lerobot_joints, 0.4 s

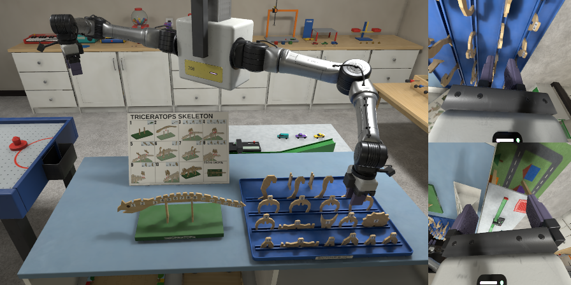R joints 106 68 -89 107 -80 102 -116, 463 -388 419, 0 0 -100, -40 -91 0, 94. L joints 96 99 -120 78 94 -66 -74, 276 745 149, 0 -1 -100, 80 60 -1, 24. Torso joints 452. Base. Camera 1126 765 813, -70 -47 -53, -56 83 0
{"right_j1.pos": 105.8, "right_j2.pos": 68.2, "right_j3.pos": -89.5, "right_j4.pos": 107.5, "right_j5.pos": -79.6, "right_j6.pos": 102.5, "right_j7.pos": -115.7, "right_grip.pos": 100, "left_j1.pos": 96.0, "left_j2.pos": 99.1, "left_j3.pos": -120.0, "left_j4.pos": 78.4, "left_j5.pos": 94.5, "left_j6.pos": -66.4, "left_j7.pos": -74.4, "left_grip.pos": 25, "t1.pos": 451.9, "forward.pos": 0.0, "left.pos": 0.0, "turn_left.pos": 0.0}

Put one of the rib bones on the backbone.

{"right_j1.pos": 105.8, "right_j2.pos": 68.2, "right_j3.pos": -89.5, "right_j4.pos": 107.5, "right_j5.pos": -79.6, "right_j6.pos": 102.5, "right_j7.pos": -115.7, "right_grip.pos": 100, "left_j1.pos": 92.6, "left_j2.pos": 95.5, "left_j3.pos": -126.2, "left_j4.pos": 73.8, "left_j5.pos": 100.3, "left_j6.pos": -58.0, "left_j7.pos": -77.6, "left_grip.pos": 25, "t1.pos": 452.0, "forward.pos": 0.0, "left.pos": -0.1, "turn_left.pos": 0.0}
